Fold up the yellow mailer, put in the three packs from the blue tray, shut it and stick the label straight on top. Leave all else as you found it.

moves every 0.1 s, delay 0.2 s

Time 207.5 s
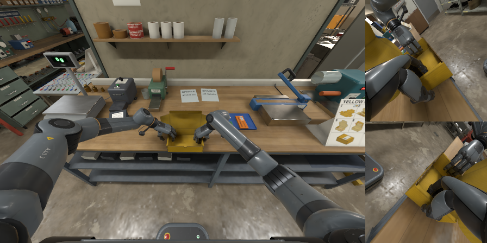C545 R528661363514599508401515494004t516540621i525560623m506560622r486559620e578605283 L474660364507600501400507501043t517480623i526421625m506421625r485425621e411570302 E500546

Lt500497499i500504500r500501500
L499503503t500498500i500504500m500503500
Lt500497500i500504500m500503500
Lt500496500i500504500m500503500r500501500
Lt500495500i500505500m500504500
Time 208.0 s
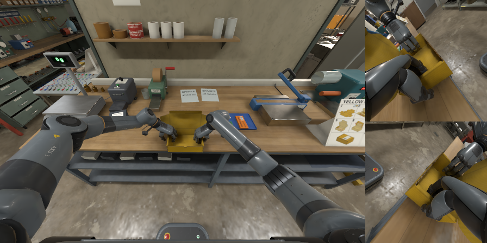C545 R528661363514599508401515494004t516540621i525560623m506560622r486559620e578605283 L475662365500600500400500501035t517477622i526425624m506425624r485425621e414570304 E500546

Lt500495499i500506499
Lt500494499i499507499m500505499r500501500
Lt501494499i499508499m500506499r500501500
Lt501494499i499508499r500501500
L497504506t501494499i499509499m500506499r500502500
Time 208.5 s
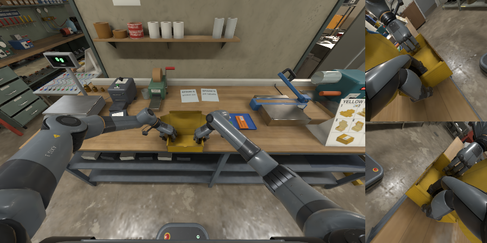C545 R528661363514599508401514494004t516540621i525560623m506560622r486559620e578605283 L475662364500600500400500501026t517470622i526428624m506428624r485426621e414570304 E500546

L496505508500499500500t500494498i499510498m500506499
L495505508500499498500t500494498i499510498m500507499
L493505507500499497500t500493498i499511498r500502500
L493505505500499496500t501492498m500508499
Rr500499500 L493504505500499496500i499512497m500508498r500502500
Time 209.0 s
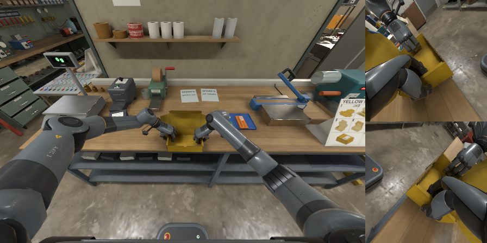C545 R528661363514599508401514494004t516540621i525561623m506560622r486559620e578605283 L475662366502600500400502501018t518465621i526431624m506430624r485429621e414571304 E500546

L492504505500500496500t501491497m500509497r500502500
L492504505500500496500t501491497i499513497r500503499
Rr500501500 L492504505500499497500t501490496i499514496m500510497
L493504505500499498500t501490496i499515496r500503499
Lt502489496m500511496
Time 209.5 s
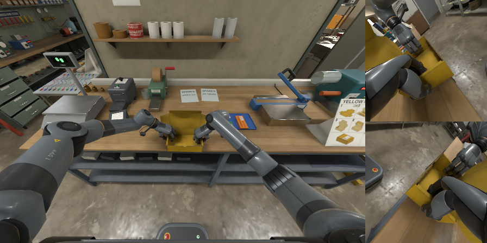C545 R528661363514599508401514494004t516540621i525561623m506560622r486559620e578605283 L474662365510599500401510501017t518463621i526430625m506430625r485430621e413574302 E500546

Rr500497499 Li499516495
Lt502488495i499517495
Lt502487495m500511496
L494503505t502486494i499517495m500512496
Lt502485494i499518495
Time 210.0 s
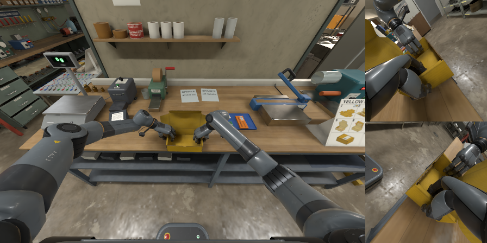C545 R528661363514599508401514494004t516541621i525561623m506561622r486559620e578605283 L474662366513599500401513501016t518463620i526431625m506430625r485430621e413575302 E500546

Lt502484494r500503499
L495504504t503484493i498519494r500504499
L496505502500499498500t503483493i498520494m500513496
L497506500500499496500t503482492i498520493m500513495
L497506499500499495500
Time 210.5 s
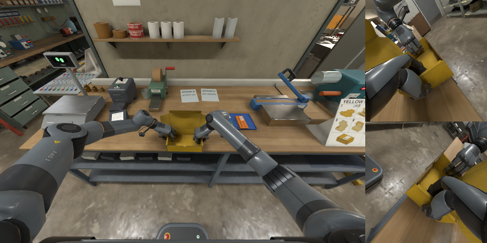C545 R528661363514599508401514494004t516541621i525561623m506561622r486559620e578605283 L474662366513599501401513501015t518462620i526431625m506430625r485430620e413575302 E500546

L497506500500500494500t504478491i498521493m500514495
L498505501499500494500
L499504501499500495500t504479491i498519494m500512496r500503500
Lt504479490i498518493m500511496
Lt504478489i498519493m500512496
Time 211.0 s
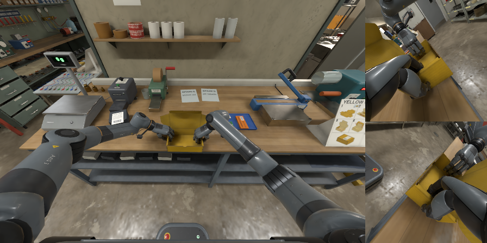C545 R528661363514599508401514494004t516541621i525561623m506561622r486559620e579605283 L474663365522598501402522501003t517457619i525438623m506437623r486434620e411579299 E500546

Lt505477488i498520492m500513495r500503500
Lt505475487i498521491
hold
Li498521491m500513494r500504499
hold
L502507501500500503500
L503509501500500507500
L503511501499500509500
L503514501499500510500
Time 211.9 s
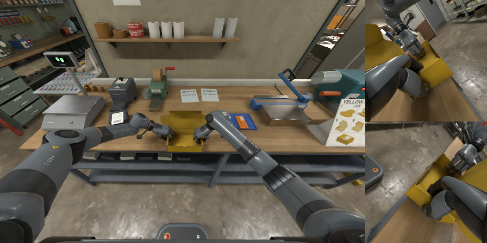C545 R528661363514599508401514494004t516541621i525561623m506561622r486559620e579605283 L474663365524597501403524501003t517458620i525439624m506438624r486436620e411579299 E500546

L503516501499500510500t505473485m500512495r500504499
L503518501499500510500
L502519501499500510500
Rr500499500 L502521501499500509500
R503516500 L502522501499500508500
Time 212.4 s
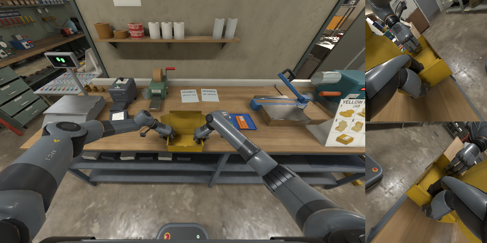C545 R528661364514599508401514494004t516541621i525561623m506561622r486559620e579605284 L474663366507600502400507500003t517458620i525439623m506438623r486437620e413573303 E500546

L502523501498501508500
L501523501498501506500
hold
hold
R501506500499499499500t506529485i499482494m500498499r500500499 L499510500500500501500t504472486i499517494m500509498r500502500
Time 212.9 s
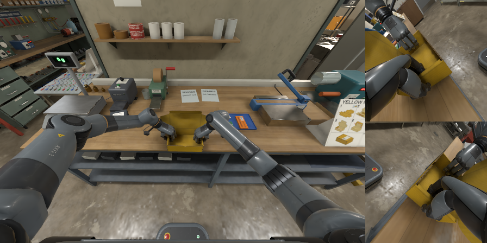C545 R529661364514599509401514494004t516541621i525561623m506561622r486559620e579605285 L475663366495600502400495501003t517460620i525441623m506440622r486439619e417570306 E500546

R500497500t505526487i499484494m500499499 L499498499500500500500t504475488i499515494m500508498
R499490501t504523489i499485495m500499500 L499491499500499500500t504477490i499514495m500507498r500502500
R499485500t503521490r500498500 L500485499t504479490i499513495
R499488497501499500500t503519491i499486495m500499500 L500487498t503480491i499512496
R499495497 L499494498m500506498
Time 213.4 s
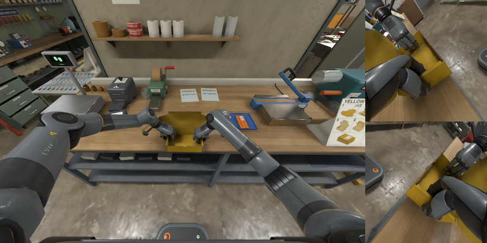C546 R528659361514599507401515494005t517541621i525562624m506562622r486560620e579605280 L474661363495600502400495500004t517461621i525441623m506440623r486439620e413566302 E500546

R499500500t503518492i499487496r500499500 Lt503481492
L500501502i499511496
Rt502520492i499485495m500497499r500498500 Lt503482492
hold
R501500498 L501499498
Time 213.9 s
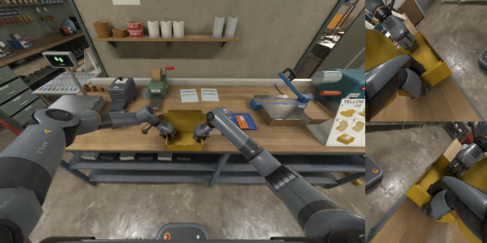C545 R528656361514599508401514493005t517541621i525562624m506562623r486560620e580605281 L474658363495600503400495500004t517461621i525441624m506440623r486439620e412564303 E500546

R501500497 L501499496
hold
hold
hold
B504500500
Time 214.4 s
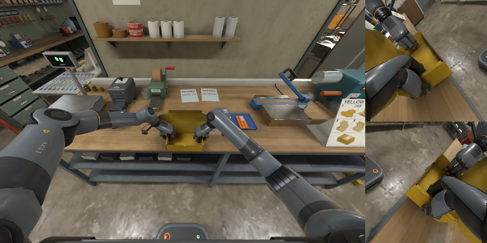C545 R528656361514599508401514493005t516541622i525562624m506562622r486559621e580605281 L474658363495600503400495500004t517461621i525441624m506440623r486439620e411563303 E500546

L500500499 B513500500
B525500500
B536500500
B546500499
B553500499
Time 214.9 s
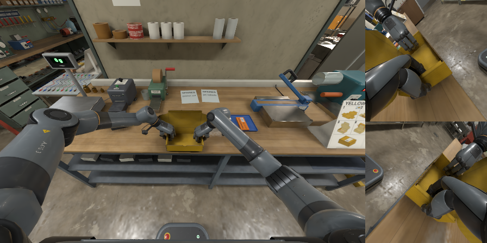C545 R528656362514599509401514493005t516540622i525562624m506562622r486559621e580605283 L474657363495600503400495500004t517461621i525441624m506440623r486439620e411564305 E500546

B557500499
B559500500
B559500500
B555500500
B549500500
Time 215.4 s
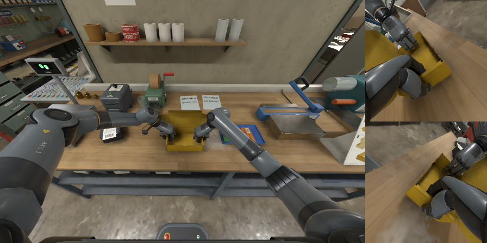C545 R528656361514599508401514493005t516540622i525562624m506562622r486559621e580605281 L474658363495600503400495500004t517461621i525441624m506440623r486439620e411563303 E500546

B541500500
B532500500
B520500500
Lt502482493r500501500
hold
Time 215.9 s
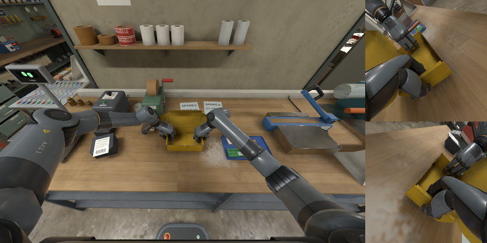C546 R528657360514599508401514493005t516540622i525562624m506562622r486559621e580605280 L474658362495600502400495500004t517461621i525441624m506440623r486439620e411563302 E500546

hold
Lt502480492i499512496m500507498
hold
hold
hold
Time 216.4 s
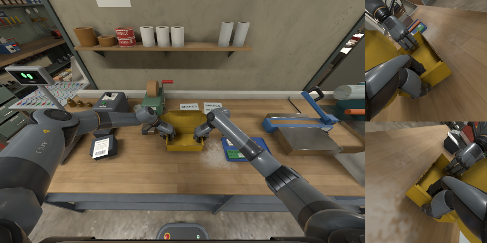C545 R528656361514599508401514493005t516540622i525562624m506562622r486559621e580605282 L474658363495600503400495500004t517462622i525441624m506440623r486439620e411563304 E500546

hold
hold
R502507493 L503507492
R505515488500499500500 L505515487500499500500
R504516491 L503515490
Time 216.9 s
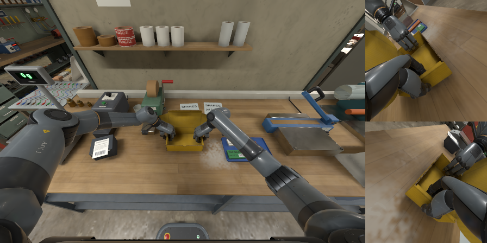C545 R528656361514599508401514493005t516540622i525562624m506562622r486559621e580605281 L474658363495600503400495500004t517461622i525441624m506440624r486439620e411563303 E500546

R501511497t501520491m500498500r500498499 L501511496
R500508499 L500508498
hold
R501508500499499499500
hold
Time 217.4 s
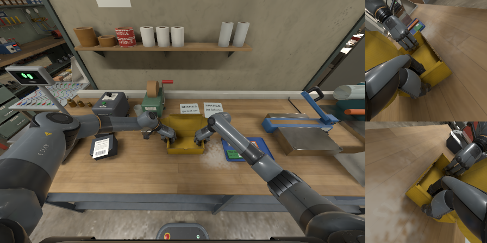C545 R529661359513599509401514493005t516540622i525561624m506561623r486559621e582607279 L476662360495600504400495498004t516462622i525442624m506441624r486439620e411566303 E500546

R501507499t502516493i499490497m500499499r500499500 Lt504475488i499514494m500509496r500502500
R501504499499500500500t500506498i500497499m500499500 L499508499t506467482i498519492m500511495r500503499
R500500499t500499500i500501500m500501500r500501500 L499509499t506466481i498519491m500512495
R500497499t500499500i500501500r500501500 Lt506466481i498520491r500504499
R500494500500500500500t500499500i500502500m500502500r500502500 L498510499r500504499
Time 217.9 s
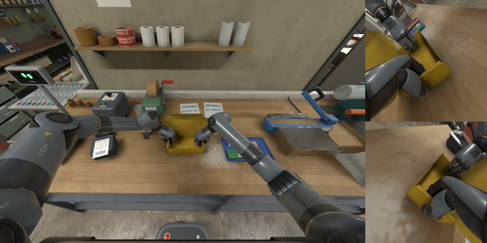C545 R529661358513599509401514493006t515539622i525562624m506561623r486559621e582607278 L476662360496600503400496499003t516461622i525442624m506441623r486440620e411566303 E500546

R500490502499503503500t500499500i500502500m500503500r500503500 L498511499
R500489503497506506500t501493500i501506500m500507500r499508500 Lr500505498
R500490504494508508500t501482500i501512500m500513501r499513500
R501490503493511509500t501477501i502517501m500517502r499513500
R503486499493514507500t501479501i502517501m500518502r499516500
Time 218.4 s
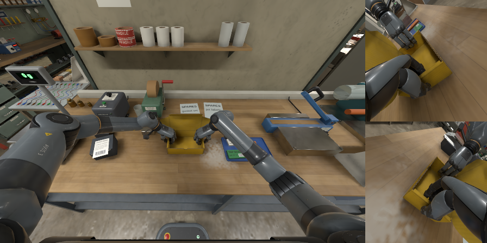C545 R529656358508600505400508498016t516534623i525567624m506567623r486565621e583607278 L475662360496600504400496499003t516461622i525442623m506441624r486441620e411566303 E500546

R506481496493516504500i501510501m500511501r499512500
R507479496493517503500i500503500m500503500
R507482496493516503500
R508487498492515504500t500499500m500499500
R510492501492515506500
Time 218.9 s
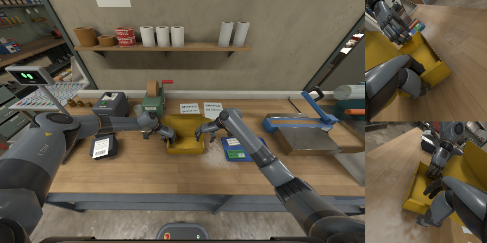C545 R530647356497600493403499523058t517511624i527584625m506585625r484583621e586608274 L475662360496600504400496499003t516461622i525442623m506441624r486441620e411566303 E500546

R511496503492514508500
R511497503492513508500
R511498503491513508500
R511498504491514509500
R511498504492514509500
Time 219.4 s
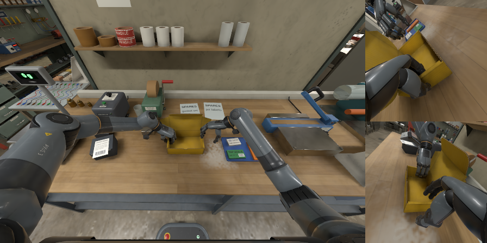C545 R536642354480596481414493551058t517510624i527584625m506584625r484584621e588610269 L475662360496600504400496499003t516461622i525442623m506441624r486441620e411566303 E500546

R511499503492513508500
R511499503492513509500
R511499503492514509500
R511498502492514508500
R511498502492513508500
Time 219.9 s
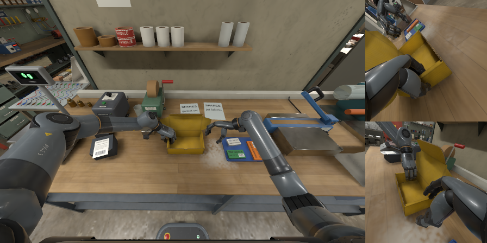C545 R541640355459587474432489572058t517510624i527584625m506584625r484584621e588612265 L475662360496600504400496499003t516461622i525442623m506441624r486441620e411566303 E500546

R511499503491513509500
R511499503491513509500
R511498503492514509500
R511499503492514508500
R511499505492513508500
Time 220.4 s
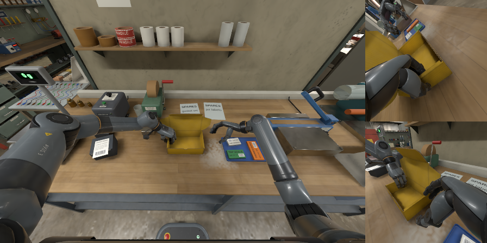C545 R546638355439575475454493589058t517510624i527584625m506584625r484584621e588614259 L475662360496600504400496499003t516461622i525442623m506441624r486441620e411566303 E500546

R511499511492512508500
R509500527494509506500
R507500544497505504500
R505501552
R504502550
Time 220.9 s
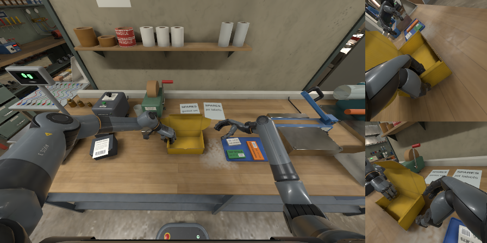C545 R552636364424562480474500597058t517510624i527584625m506584625r484584621e587615259 L475662360496600504400496499003t516461622i525442623m506441624r486441620e411566303 E500546

R503501532500500499500
R501501512
R501502502500500499500
hold
R500501502
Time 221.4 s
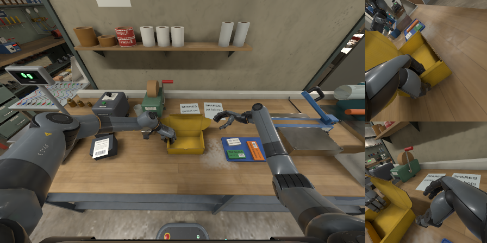C545 R553636379424561480474500597058t517510624i527584625m506584625r484584621e584606278 L476662360496600504400496499003t516461622i525442623m506441624r486441620e411566303 E500546

R497501506
R487502522500498500500
R475502536500497500500
R463501530
R459502513500499499500
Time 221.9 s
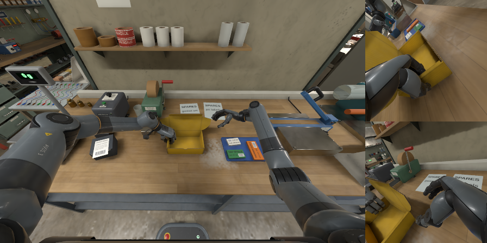C545 R549636385424561478472500596058t517510624i527584625m506584625r484584621e582604282 L475662360496600504400496499003t516461622i525442623m506441624r486441620e410566303 E500546

R472502494
R489501483500501500500
R499502479500502500500
R499501479500503500500
R494502479499504500500t501498500
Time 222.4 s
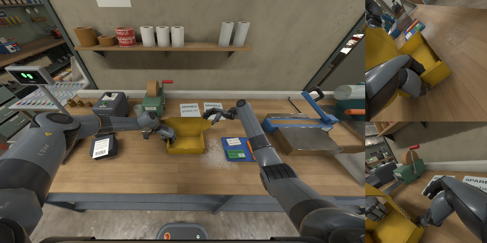C545 R536636385425562478472500596056t516511624i527584625m506584625r484584621e576605285 L476662360496600504400496499003t516461622i525442623m506441624r486441620e411566303 E500546

R488502481499505501500t501496500 L497511499
R482502485500507501500t502495500
R479502490500508500500
R477502496499508500500t502495500
R477501503499509501500
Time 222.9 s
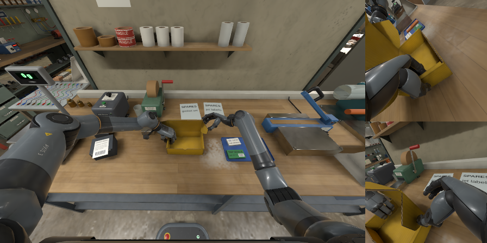C545 R531636375423562486482499598056t516511623i527584625m506584625r484584621e577615270 L475662360496600504400496499003t516462622i524443623m506441624r486440620e411566303 E500546

R478501508500509501500t502497500
R481502511500508500500t502499500
R484502513500505500500
R488502515500503500500t501501501
R490502517500503500500t501502501
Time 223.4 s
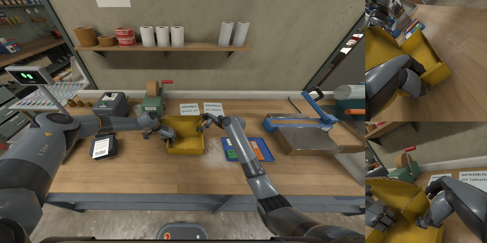C545 R521636377421562497497500600061t517506623i527584625m506584625r484584621e571619265 L475662360496600504400496499003t516462622i524443623m506441624r486440620e411566303 E500546

R492503516t501503501
R494501511t501505500
Rt501505500
Rt501505500
R500502502t501504500
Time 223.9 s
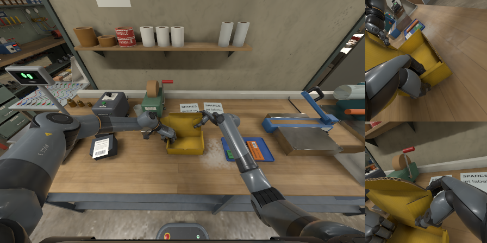C545 R517636383421562500499500600061t517507624i527584625m506584625r484584621e567618270 L476662360496600504400496499003t516462622i524443623m506441624r486440620e411566303 E500546

Rt501504500
Rt500504500
hold
hold
hold
hold
